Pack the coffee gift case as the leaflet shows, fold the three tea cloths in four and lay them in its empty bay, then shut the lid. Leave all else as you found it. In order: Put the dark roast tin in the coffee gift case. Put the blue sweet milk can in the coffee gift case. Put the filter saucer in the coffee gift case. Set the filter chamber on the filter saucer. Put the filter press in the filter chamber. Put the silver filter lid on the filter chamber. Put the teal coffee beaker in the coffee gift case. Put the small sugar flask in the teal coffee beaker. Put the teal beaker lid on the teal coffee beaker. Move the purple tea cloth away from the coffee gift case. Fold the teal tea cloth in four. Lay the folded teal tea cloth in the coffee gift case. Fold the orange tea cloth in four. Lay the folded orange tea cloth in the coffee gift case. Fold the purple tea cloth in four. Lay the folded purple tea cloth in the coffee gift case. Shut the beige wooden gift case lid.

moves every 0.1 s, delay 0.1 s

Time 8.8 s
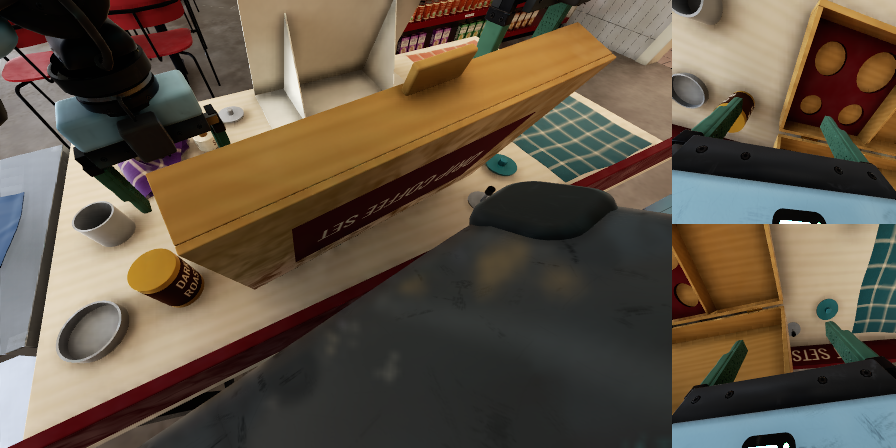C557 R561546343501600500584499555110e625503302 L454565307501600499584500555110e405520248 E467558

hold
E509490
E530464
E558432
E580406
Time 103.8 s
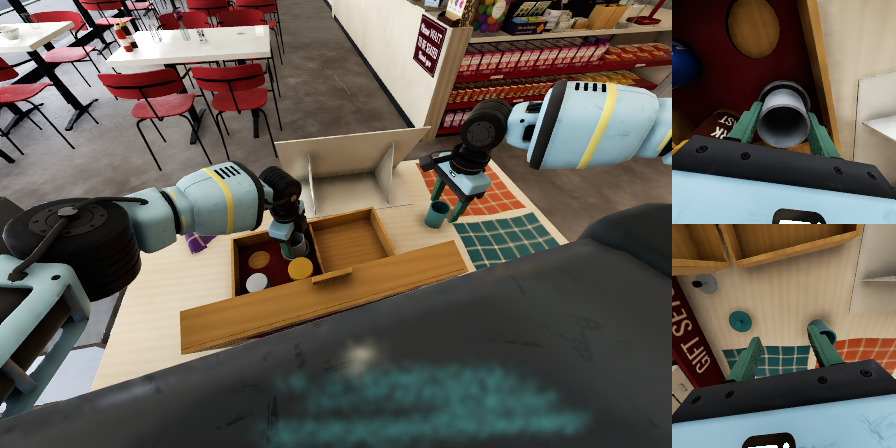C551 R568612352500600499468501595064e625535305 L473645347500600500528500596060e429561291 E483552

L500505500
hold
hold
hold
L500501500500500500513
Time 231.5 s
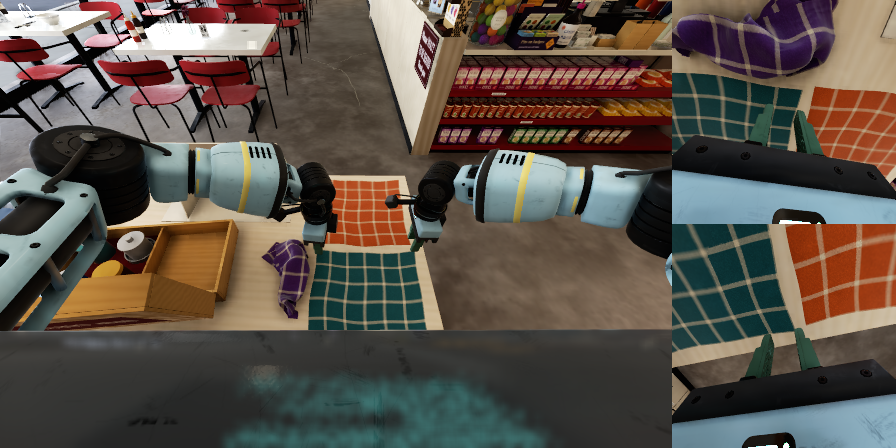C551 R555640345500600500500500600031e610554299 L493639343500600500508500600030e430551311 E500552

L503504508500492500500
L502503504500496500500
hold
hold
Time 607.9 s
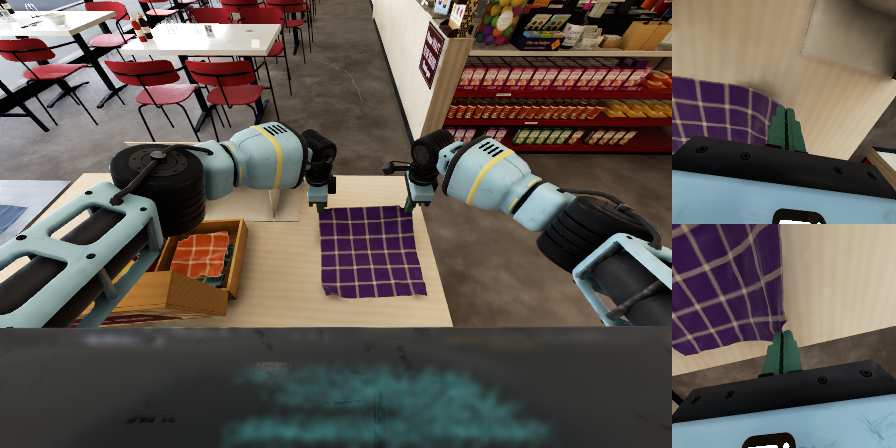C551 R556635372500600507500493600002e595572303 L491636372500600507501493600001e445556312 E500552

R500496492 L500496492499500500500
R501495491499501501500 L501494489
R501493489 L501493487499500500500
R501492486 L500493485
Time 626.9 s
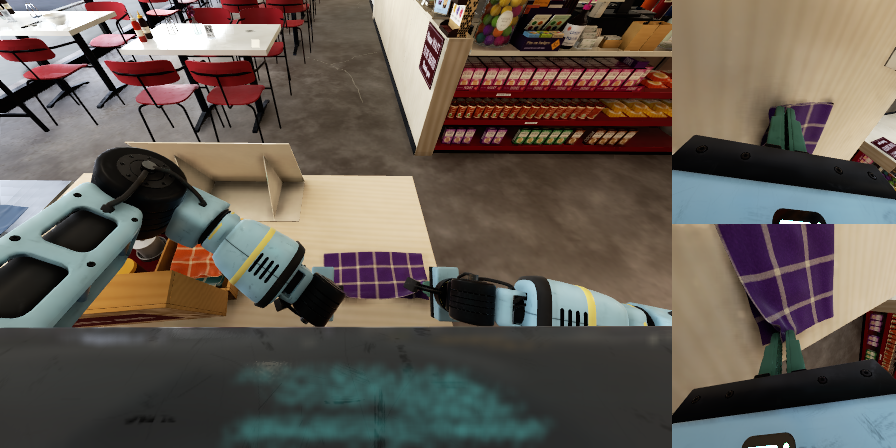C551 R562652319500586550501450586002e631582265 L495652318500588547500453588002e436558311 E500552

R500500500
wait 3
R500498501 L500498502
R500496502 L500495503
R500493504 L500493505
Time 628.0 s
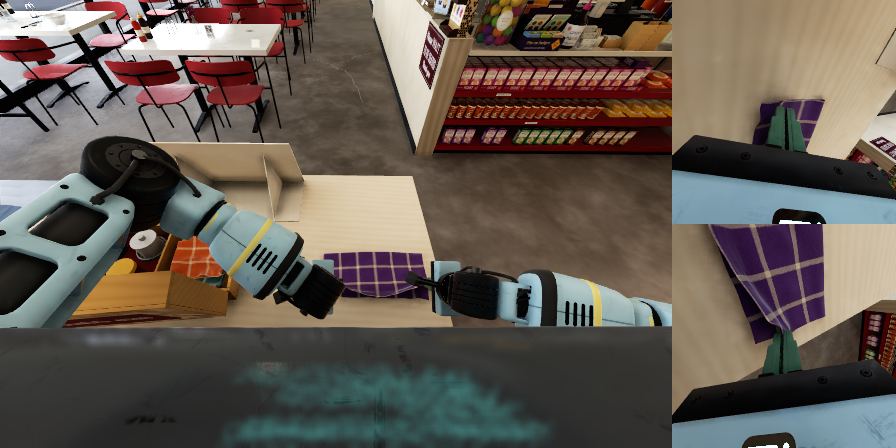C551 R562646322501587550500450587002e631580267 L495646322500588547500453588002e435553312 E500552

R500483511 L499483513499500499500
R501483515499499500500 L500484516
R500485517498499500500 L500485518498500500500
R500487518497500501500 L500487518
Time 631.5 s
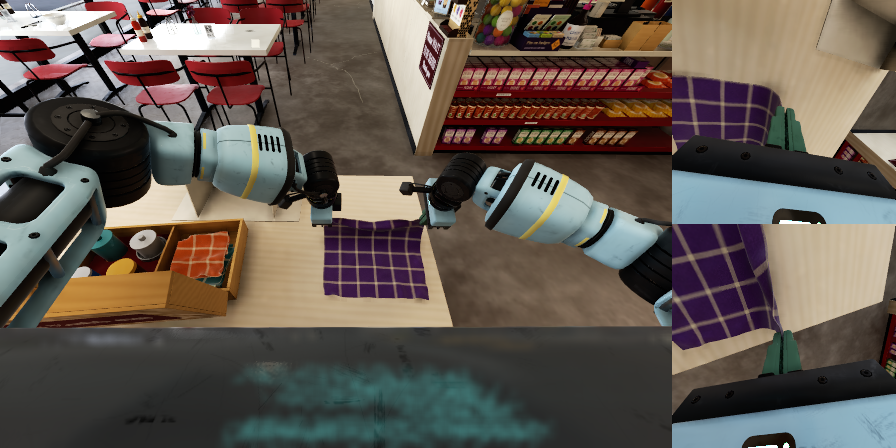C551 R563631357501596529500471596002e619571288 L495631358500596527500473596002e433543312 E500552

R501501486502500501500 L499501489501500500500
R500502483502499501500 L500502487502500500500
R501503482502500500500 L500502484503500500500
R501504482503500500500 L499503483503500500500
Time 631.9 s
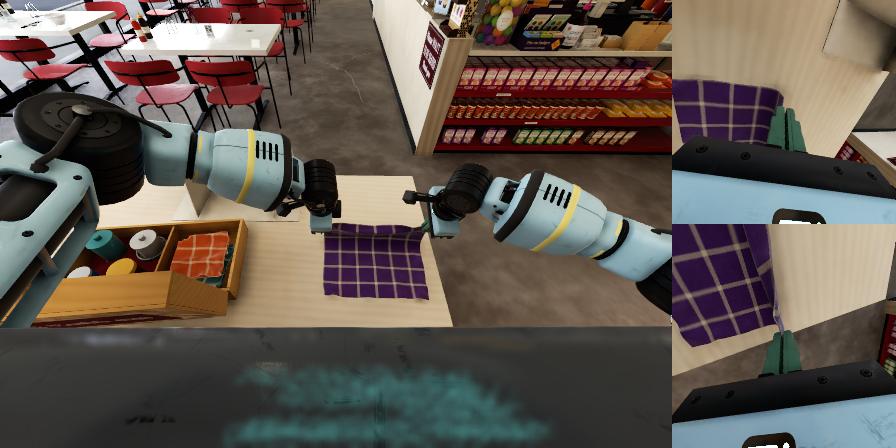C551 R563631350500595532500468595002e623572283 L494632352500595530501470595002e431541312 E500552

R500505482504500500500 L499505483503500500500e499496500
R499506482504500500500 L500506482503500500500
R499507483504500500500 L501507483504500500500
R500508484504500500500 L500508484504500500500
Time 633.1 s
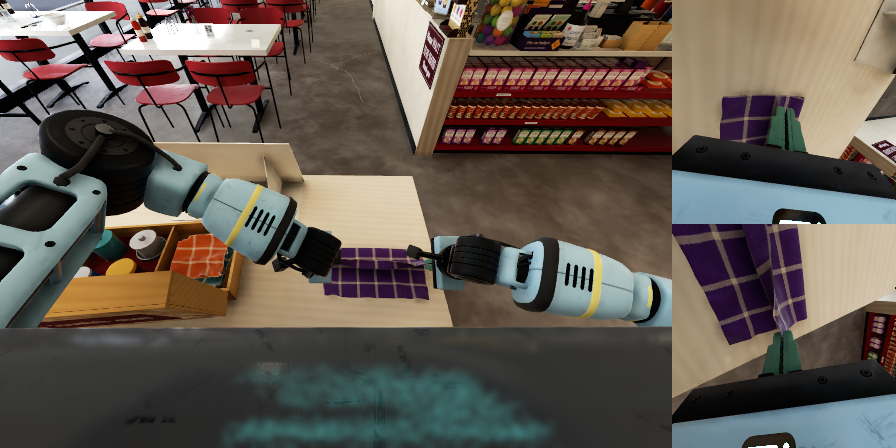C551 R563643329500588547500453588002e631578269 L494643331500590544500456590002e432549312 E500552

R500513487502500500500 L500513487502500500500
R500512488502500500500 L500512488502500500500
R500511489 L500511489
R500509490501500500500 L500509490
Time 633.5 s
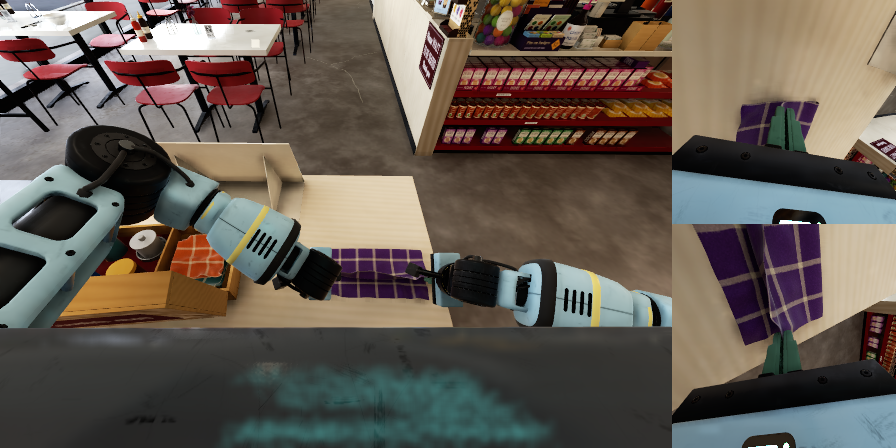C551 R562648323500587549500451587002e631581266 L494648326500589546500454589002e434553312 E500552

R500507492e501500498 L500508491
R500506494 L500506494
R501504496 L500504496
L500502498
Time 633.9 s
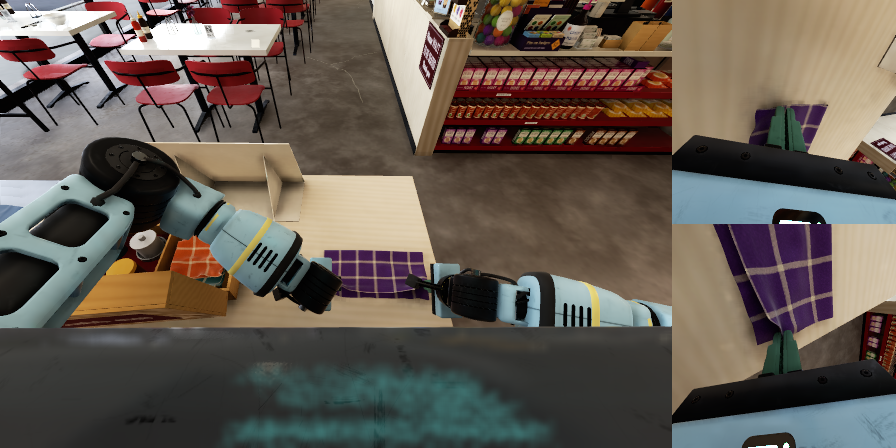C551 R562651320500587550500450587002e631581265 L494652323500589547500453589002e435556312 E500552

R500501499
hold
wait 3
R500500500500500500514 L500500500500500500514
hold
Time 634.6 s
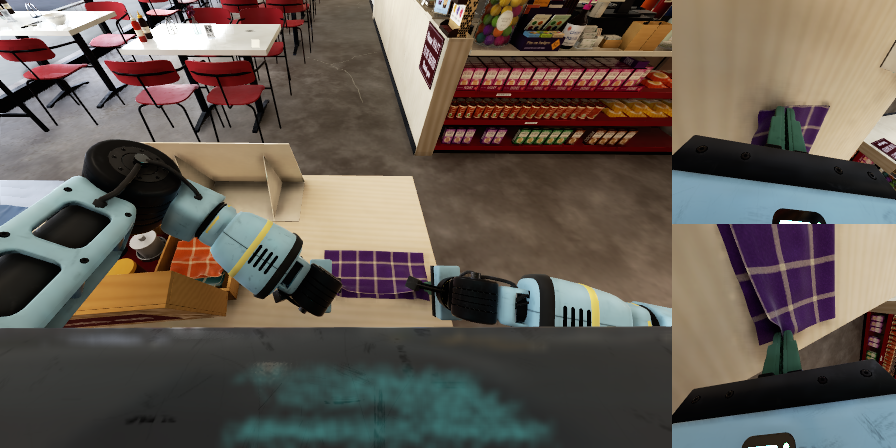C551 R563652319500587550500450587005e631581265 L494652322500589546500454589002e435556312 E500552

hold
hold
hold
hold
R500499498498500500500 L500499498499500500500
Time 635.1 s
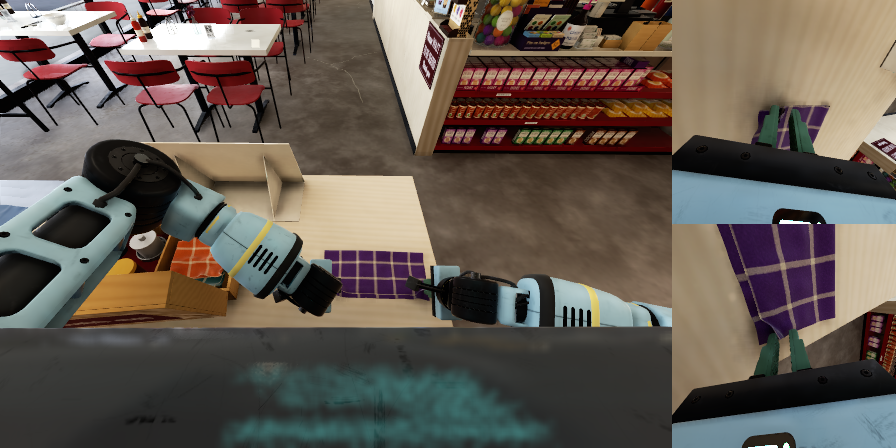C551 R563651319500587550500450587016e631581265 L494652322500589546500454589016e435556312 E500552

R499499495496500500500 L501499495498500500500
R499498492495500499500 L501498492497500500500
R498498490494501499500 L501498490496500500500
R499498488494501500500 L501498488495500500500
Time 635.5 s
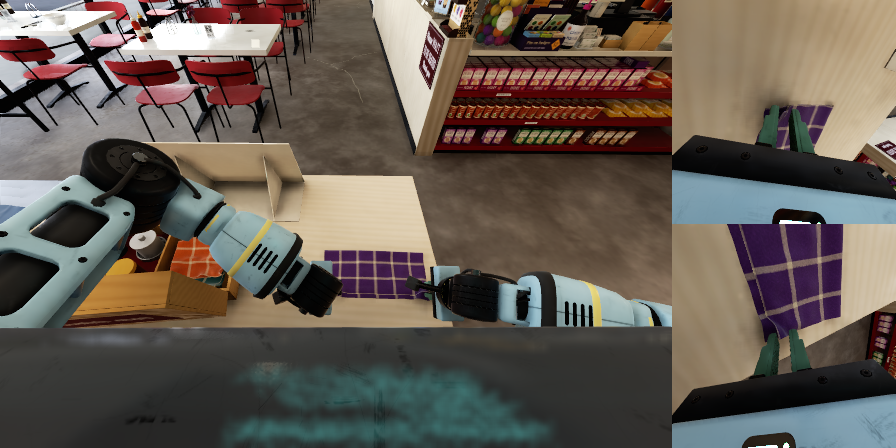C551 R562651316501590543500457590016e631581266 L494651319500591543500457591016e435555312 E500552

R499497486494500501500 L502497486495500500500
R499493487492501501500 L503493487493498499500
R498488490491502501500 L503489490491497499500
R497486494490503501500 L503487495490495499500e497487501
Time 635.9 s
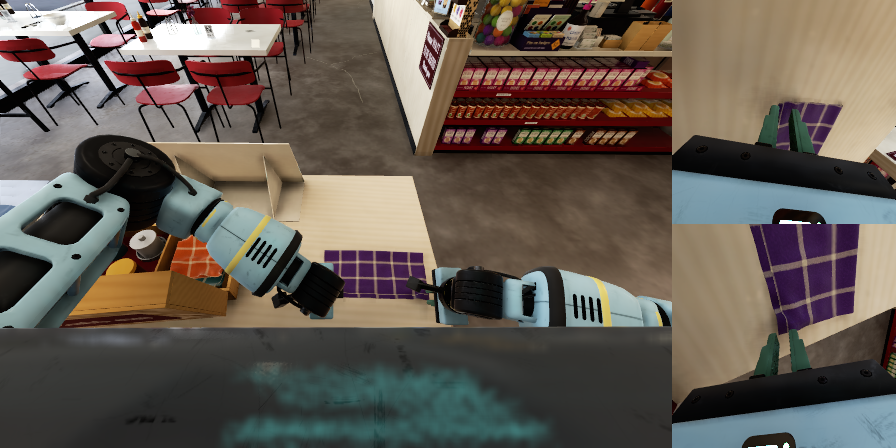C551 R562648311500594533502467594016e632579266 L495648314500595533498467594016e433553312 E500552

R497486496490504501500 L504486499491492498500
R498486499491504501500 L505486503492489498500
R498487501493505500504 L505487505493487498504
R498487502494506500500 L505487506493486498500
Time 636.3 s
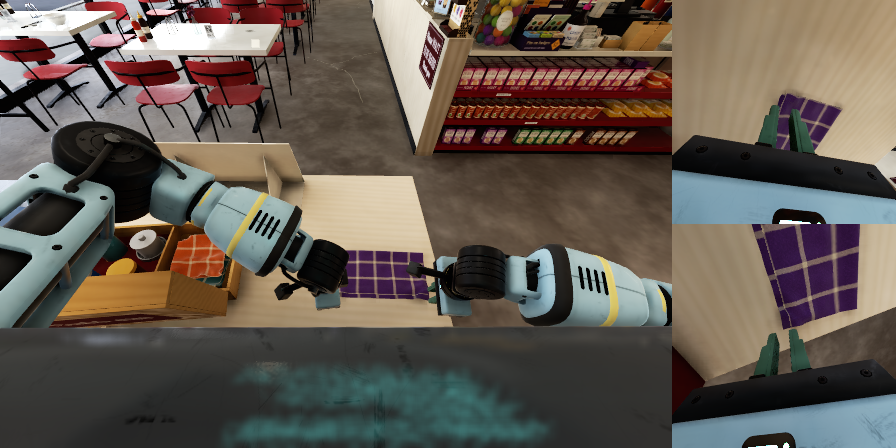C551 R561642310501598520509480598020e631577270 L497642314499598521482479596016e432550312 E500552

R498487502493506501500 L504488506493486498506
R498487502493505501503 L504487507494487498500
R498487502494505501505 L505487506494487498500
R499488501494506501500 L505488506494487499500
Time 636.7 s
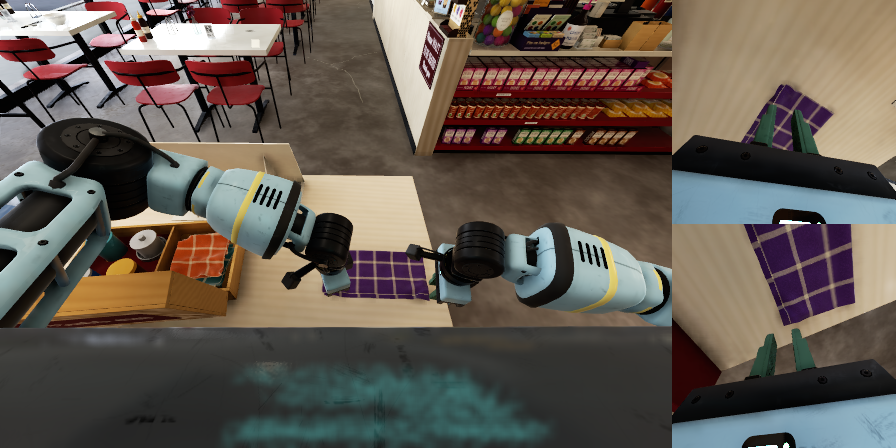C551 R560636311501599510517490598025e629575274 L499636317498599510462490592022e431548312 E500552

R499488502494505501500 L504489506494487499504
R498489502494504500500 L504490505495489498500
R498491501495504500500 L503491504496491499500
R499494500497503501500 L502494503497493499500
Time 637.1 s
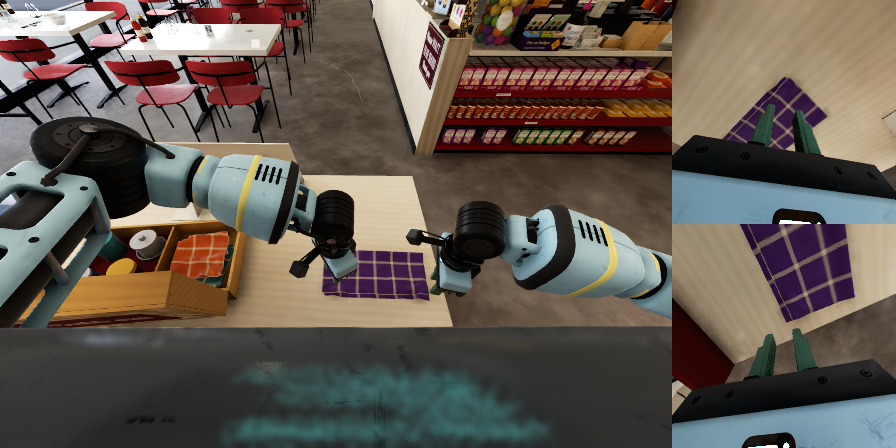C551 R559631312501600502525498597025e628574276 L501632319499600502447498585026e431548312 E500552

R500496500498502501503 L502496502498495499500
L501498500
L500499500
R500500500
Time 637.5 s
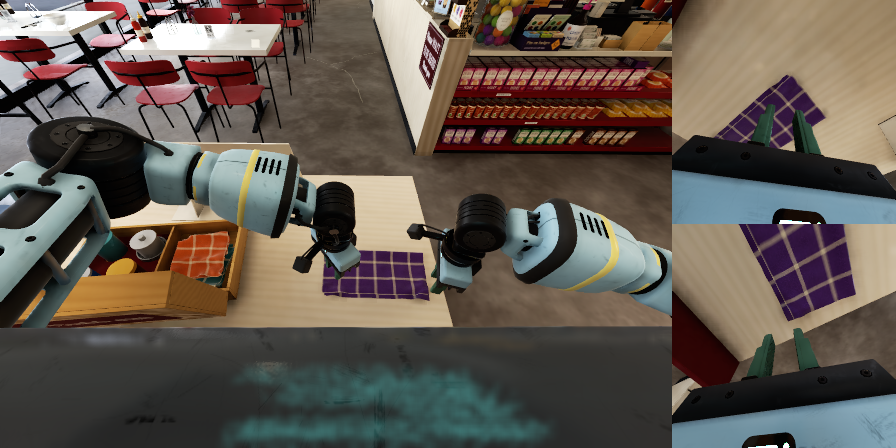C551 R559630312500600500526500596028e628574277 L502631320500600500443500582026e430548312 E500552

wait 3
R499500500500501500500 L501500501500499500500
R499501500500503500500 L502500503500497500500
R498501500501505501500 L502500504500496500500
R497501500501507501500 L503501505500495500500
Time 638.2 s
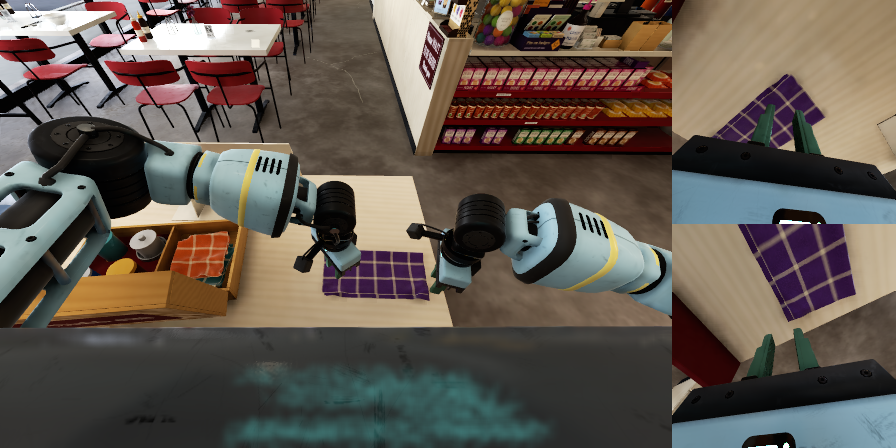C551 R559630312500600500529500596028e628574277 L502631321500600500441499581026e431548312 E500552

R497502499501509501500 L504501507500494499500e505498500
R496503500501511502500 L504501509501493499500e505498500
R495502500502513502500 L505501510501491499500
R494503499502514502500 L505502511500490499500
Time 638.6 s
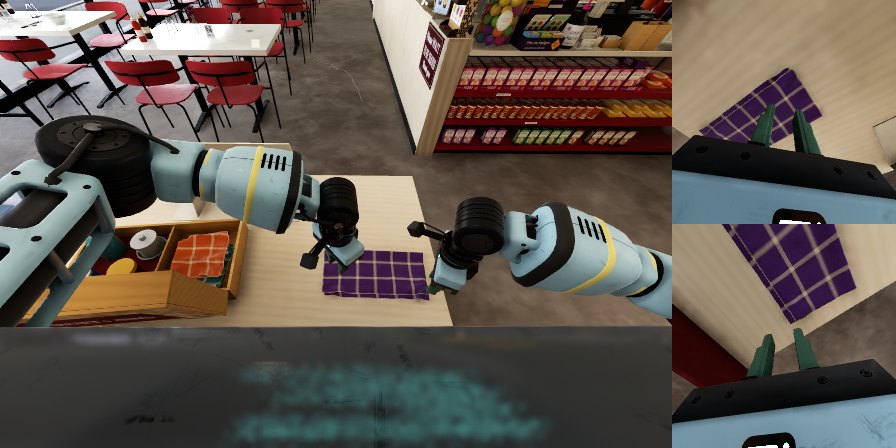C551 R557631312498600502543499590028e627576276 L504631324500600501433499574026e433548312 E500552

R493503499502515502500 L506501512501490499500
R494503500502515502500 L506501512501489500500
R494503499502515503500 L506502512501489500500
R494503499502515503500 L506502512501489499500
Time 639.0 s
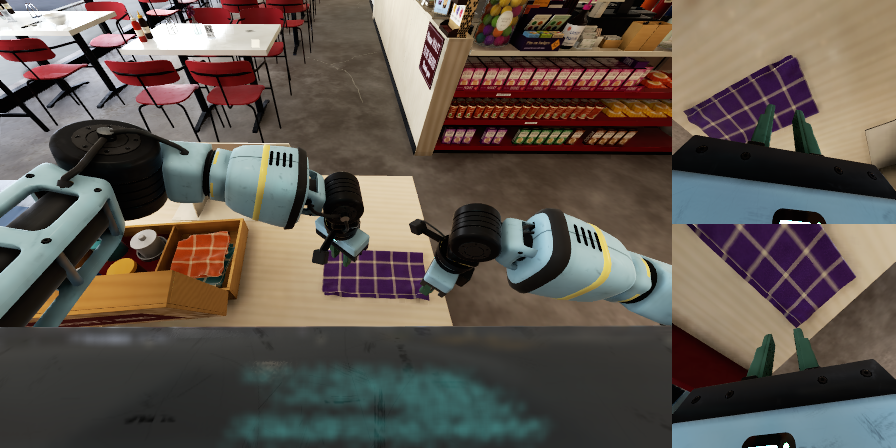C551 R555633312495600506562498578028e627578275 L506632329501600502422499562026e436550313 E500552

R494503499502515502500 L507502512501490499500
R494503499502515502500e498504500 L506501512501490499500
R494503500502515502500e499504500 L506501512501489499500
R494504500502515503500 L507502512501489499500
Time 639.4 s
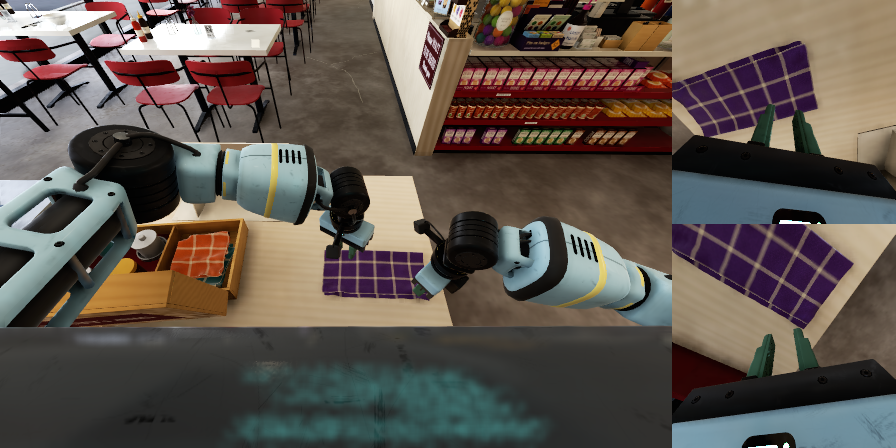C551 R551634311493599511581499559028e626580274 L509633335502600504412500547026e439551312 E500552

R493504500502515503500 L507502512501489499500
R491504500502515502500 L508503511501489499500
R485505502502515501500 L512505509501489499500
R479507503502514501500 L516508508501489500500
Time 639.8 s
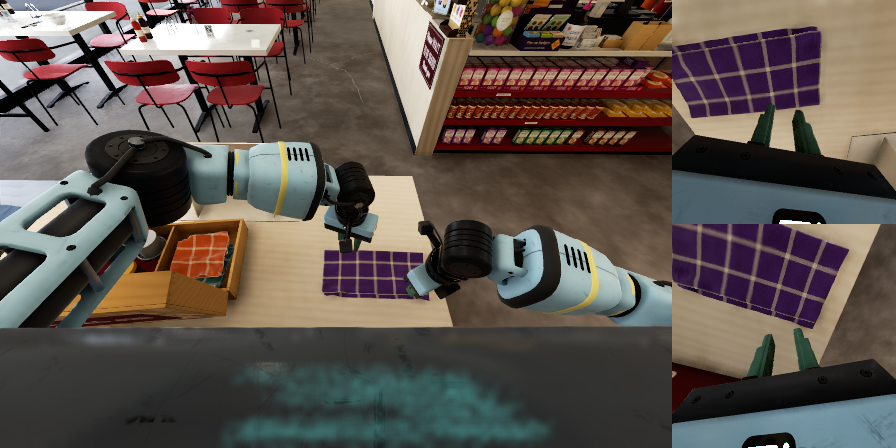C551 R547636311493598516592500539028e622585275 L513634340502600505405500531026e444553312 E500552

R476509505502514501500 L519510507502489500500
R475510506503514500500 L520511506502489500500
R476510505503514500500 L520512506502490499500
R477510505502513500500 L518512505502490499500
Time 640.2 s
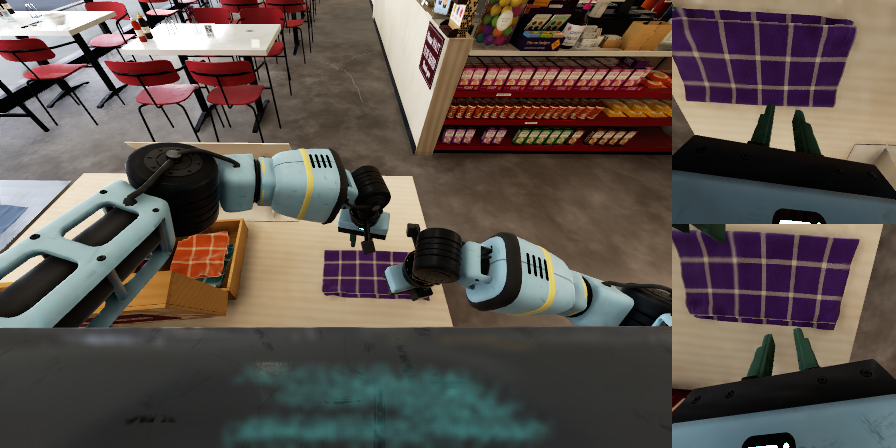C551 R537640313496598520598500521028e611593279 L521638342501600507401500517026e455558310 E500552

R481511504501510500500 L515514503501492500500
R486512503501506500500 L512514502500495500500
R491512502500504501500 L508514500500496500500
R493510502500503501500 L506512500501497500500
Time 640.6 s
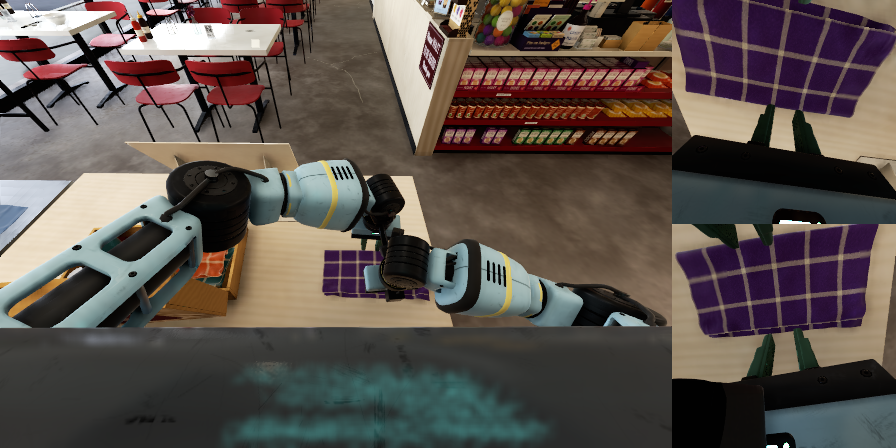C551 R530645315499597522600500508028e604598280 L527644344501600508400500506026e463563307 E500552

R495507501 L505510500
R497506500500501500500 L503506500500499500500
R498503500 L501503500
R499501500 L500501500
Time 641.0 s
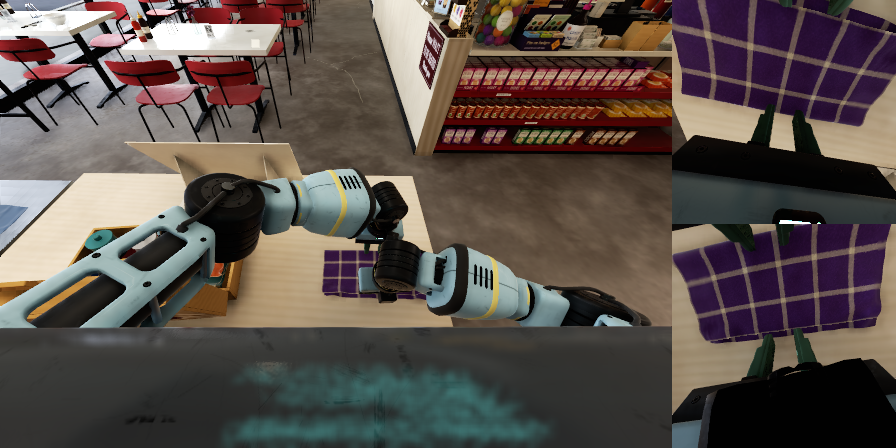C551 R528648315499598522600500505028e602599280 L529648344500600508400500504026e465565306 E500552

hold
hold
hold
R500502500 L500502500
R500504501500501500500 L501504501
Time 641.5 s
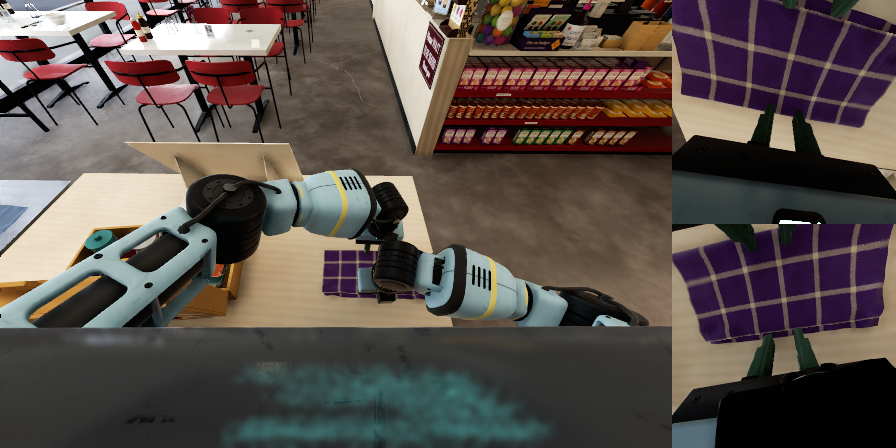C551 R528648315499598522600500505028e602600280 L529648344500600509400500504026e465565306 E500552

R501506502500502499500 L501507501
R501507502501503499500 L501508501
R500509502 L500509501
R500510502500502500500e500500500 L501509501501500499500
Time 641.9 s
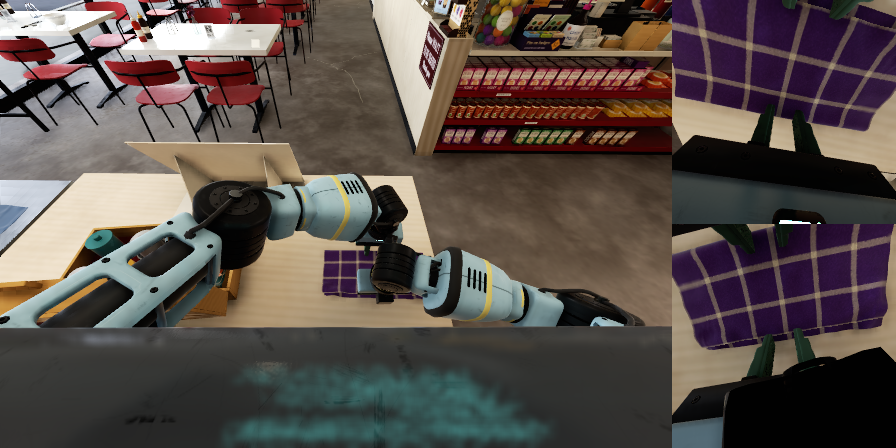C551 R528651316500597523600499502028e601601279 L529652344500600508400500504026e467567305 E500552

R501509501 L501509501
R501507501 L500508501500500500500
R500506500 L500507501
R500505500 L500505500
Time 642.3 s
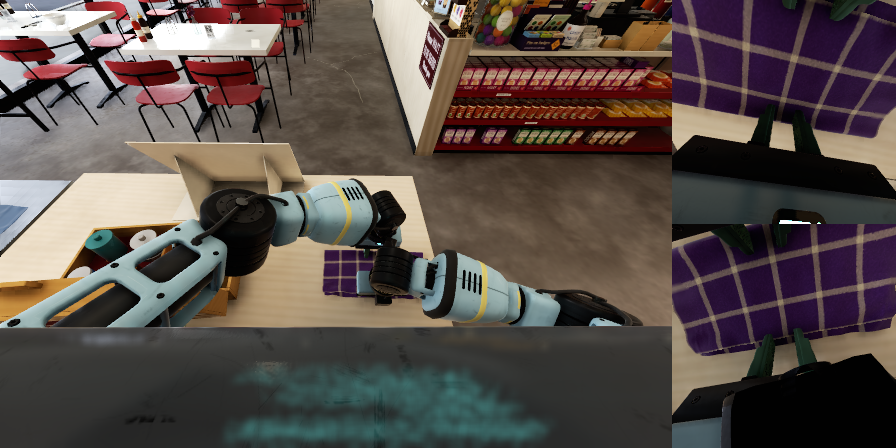C551 R528655317501597523600499501028e601601279 L529655345501600509400500504026e468570303 E500552

L500503500
hold
R500501500500500500497
hold
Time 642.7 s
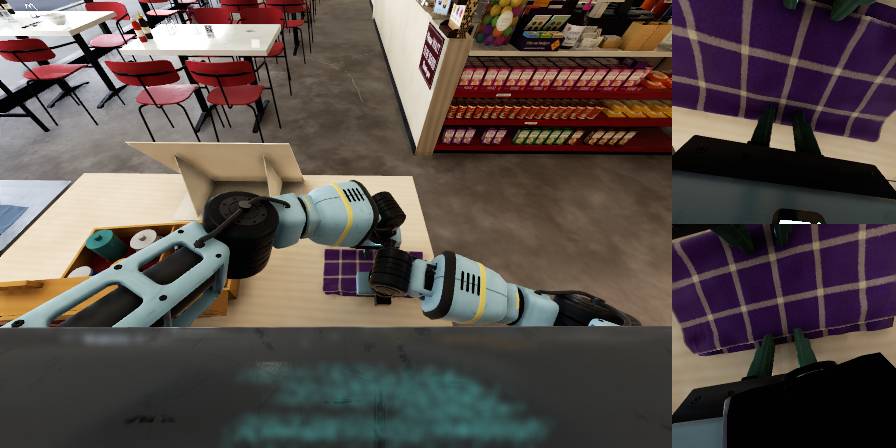C551 R528655317501597523600499501025e601601279 L529656345501600509400500504026e469570303 E500552

hold
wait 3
R500501500500500500497 L500502500500500500496
hold
hold
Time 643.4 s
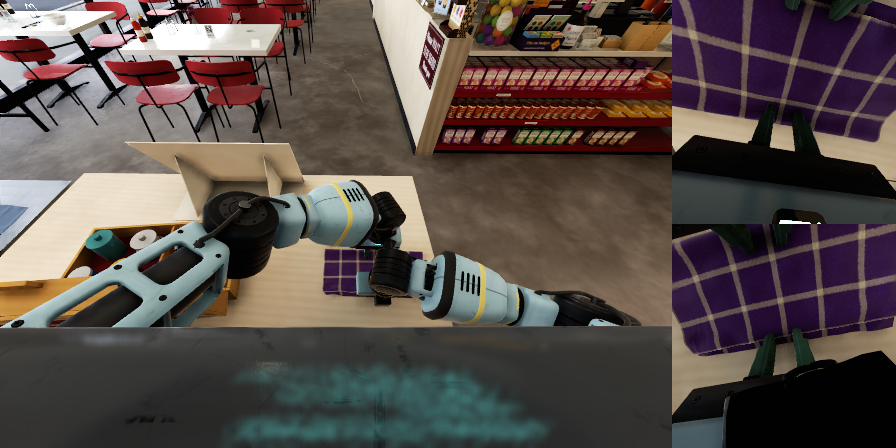C551 R528655317501597523600499500022e601601279 L529656345501600509400500504023e469570303 E500552

hold
R500501500500500500495 L500502500500500500495
hold
R500501500500500500496 L500502500500500500495
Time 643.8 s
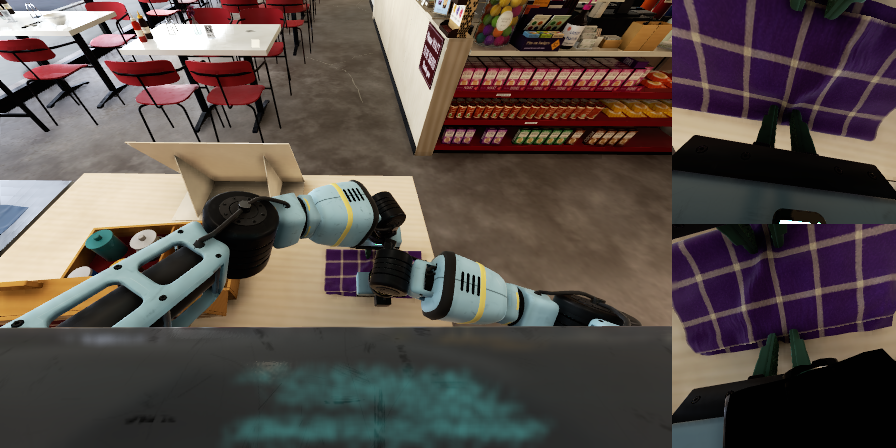C551 R528655317501597523600499500018e601601279 L529656345501600509400500504018e469570303 E500552

hold
R500501500500500501496 L500502500500500500496
hold
R500501500499500500500 L500502500500500500497
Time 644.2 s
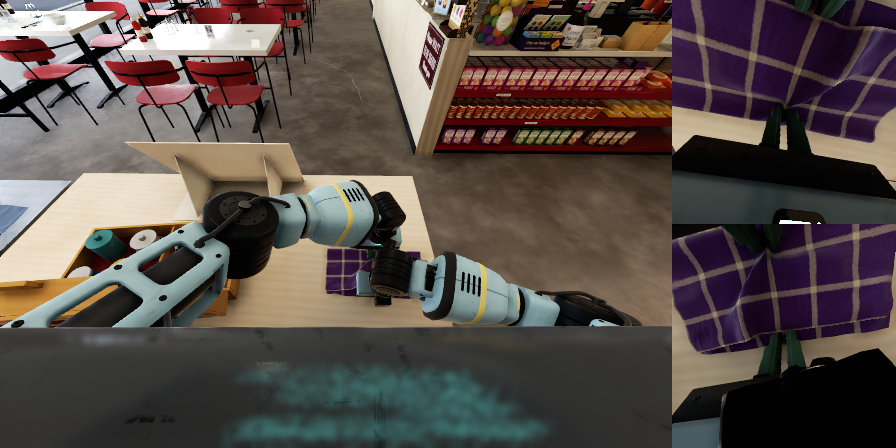C551 R528655317500597523600500500009e601601279 L529656345501600509400500504010e469570303 E500552

hold
L499502500500500500505
hold
hold
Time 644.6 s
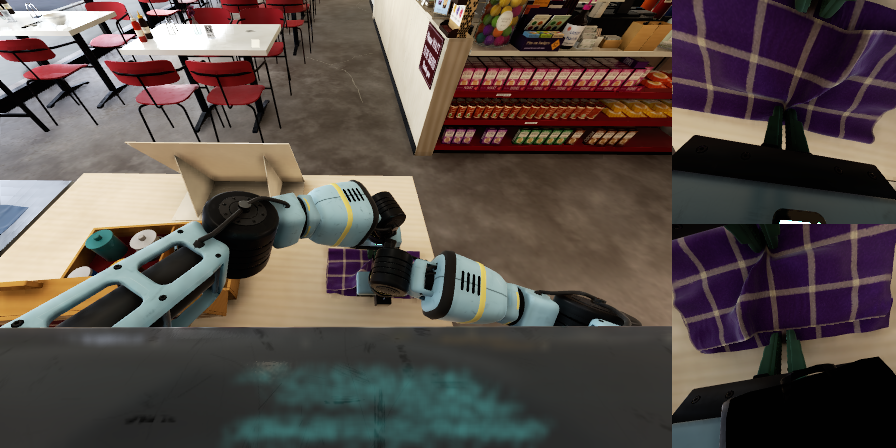C551 R528655317500597522600500500009e601601279 L529656345501600509400500504009e469570303 E500552

hold
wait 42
R500501500500500500497 L500502500500500500497
hold
hold
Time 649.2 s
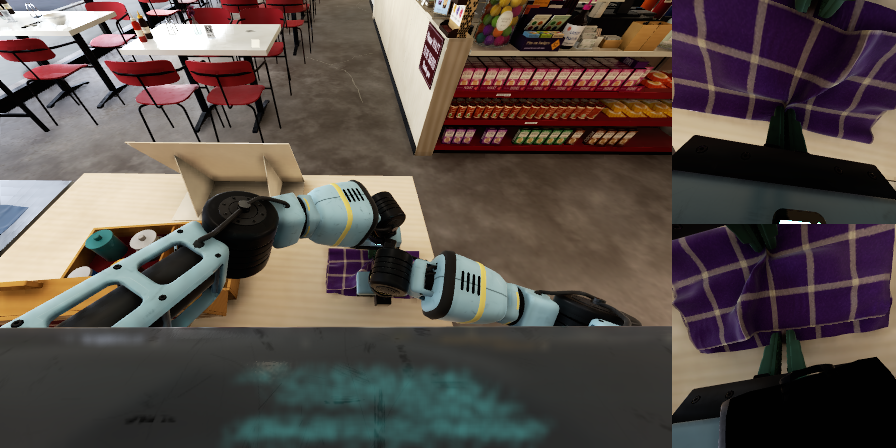C551 R528655317500597523600499500003e601601279 L529656345501600509400500504003e469570303 E500552

R500501500500500500505 L500502500500500500504
R500501500500500500495 L500502500500500500495
hold
hold
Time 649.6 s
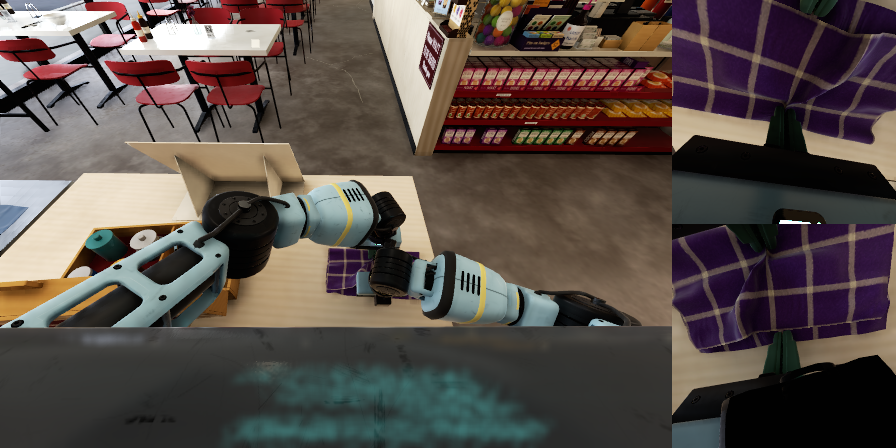C551 R528655317501597523600499500000e601601279 L529656345501600509400500504002e469570303 E500552

hold
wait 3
R500500500
R500498500
R500495500
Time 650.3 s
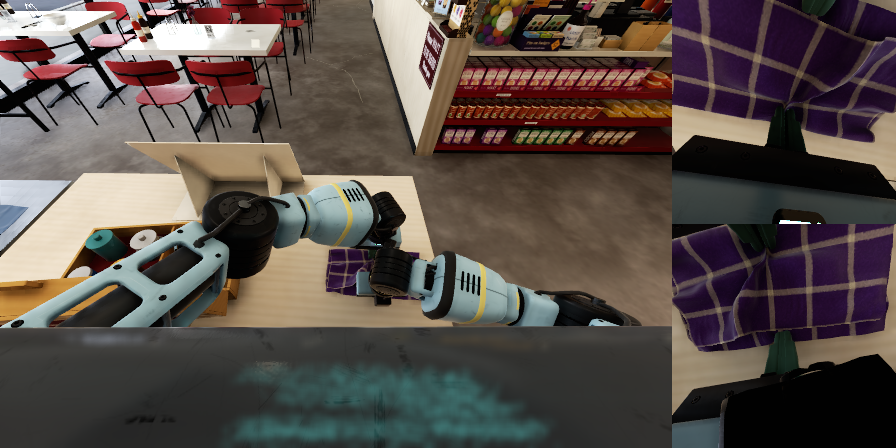C551 R528655316501597522600499500000e601601279 L529656345501600509400500504002e469570303 E500552

R500492500500501501510
R499492500
R497492501500502500522
R495493502500502500500
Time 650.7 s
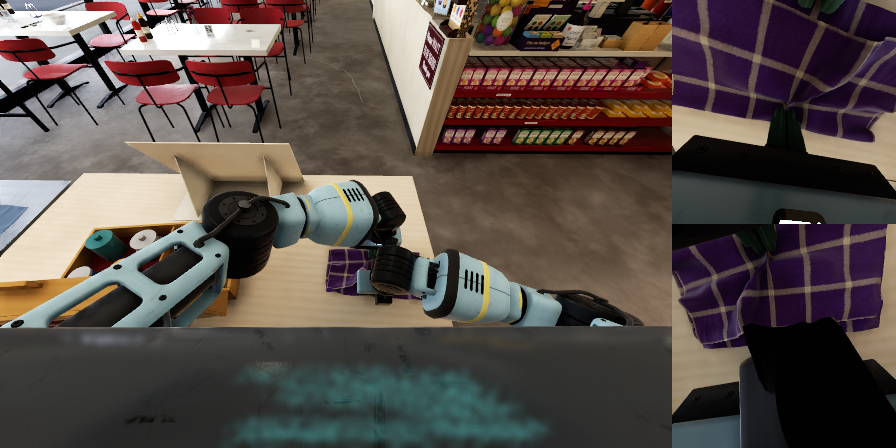C551 R528652316500597522600500499017e601601280 L529656345501600509400500504002e469570303 E500552

R495494502500502500507
R496496502500502500500
R496497501500502500500
hold
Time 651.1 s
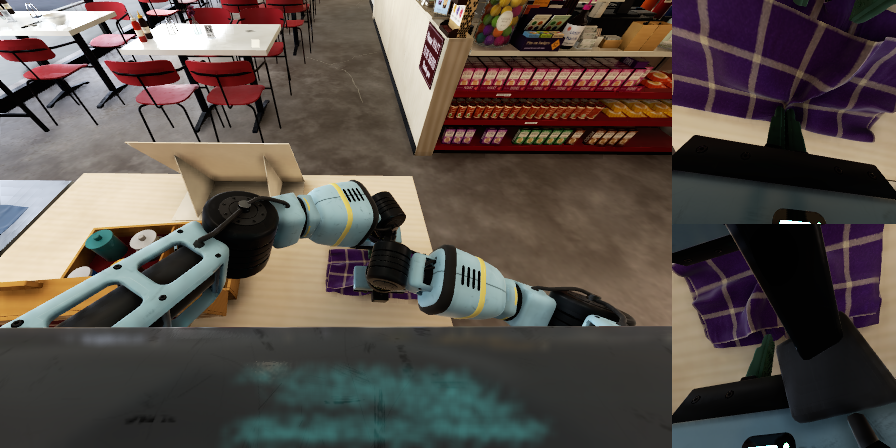C551 R526650317501597523600500496029e598601281 L529656345501600509400500504002e469570303 E500552

hold
hold
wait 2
R500502501
R500503501
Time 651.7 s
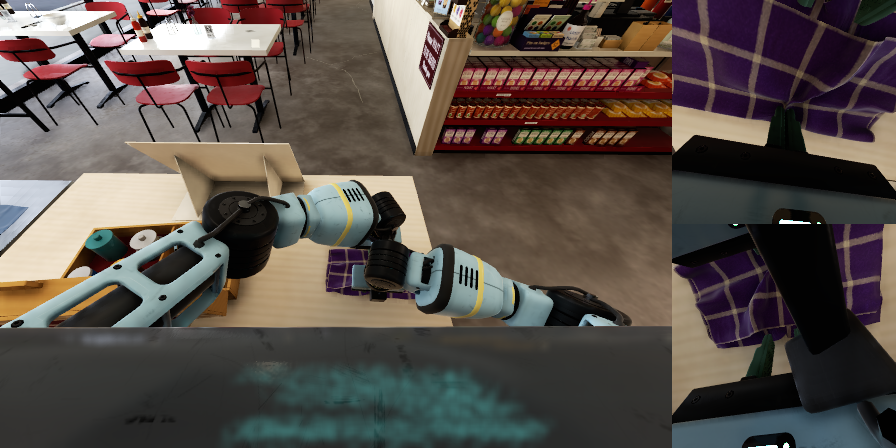C551 R526650317501597523600500495029e598601281 L529656345501600509400500504002e469570303 E500552

R500505501
R500506501501500500500
R500507502501501500500
R500508502501501500500
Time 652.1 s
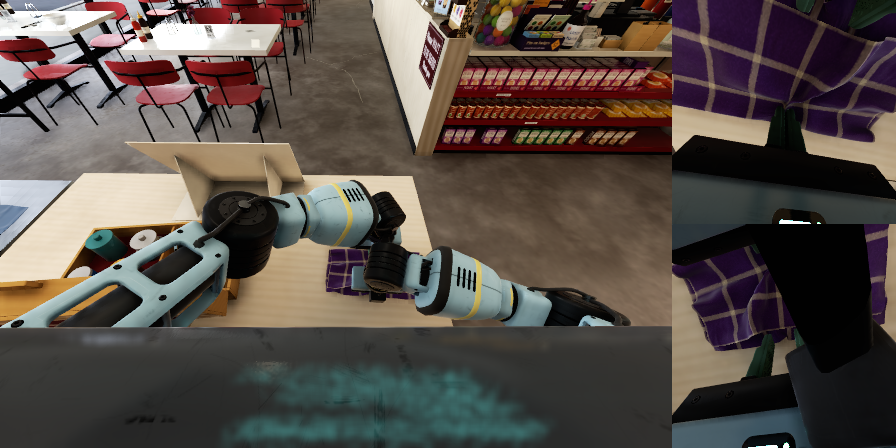C551 R526652318501597523600500495029e598602280 L529656345501600509400500504002e469570303 E500552

R499508501
R500507501
R500505501
R500504501
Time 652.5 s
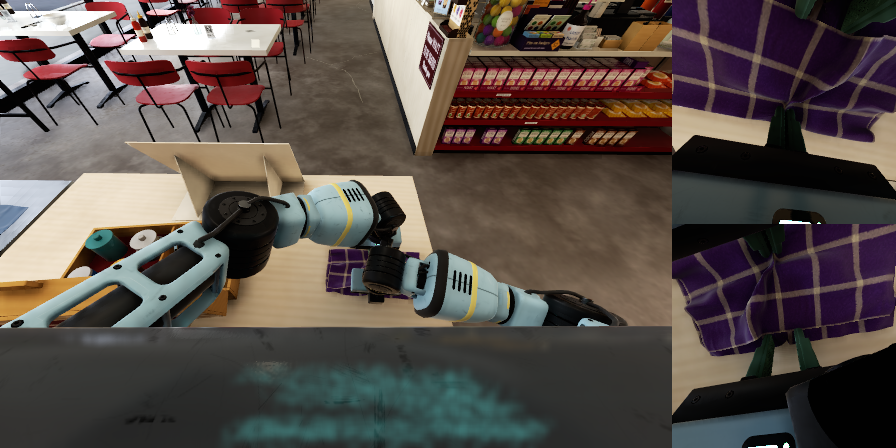C551 R525655318501597524600500495029e598603280 L529656345501600509400500504002e469570303 E500552

hold
R500501500500500500511
hold
hold
